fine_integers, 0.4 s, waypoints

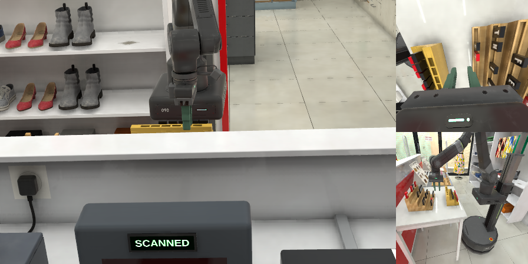R 570 59 146, 0 -1 -100, 100 -1 0, 26. Base. Camera 2020 252 751, -91 -10 -40, -9 99 -5
56981,5860,14607,22352,22041,-138,2599,0,0,0

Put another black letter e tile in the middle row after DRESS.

62605,9845,8023,22464,21956,29,2599,-2,1,1
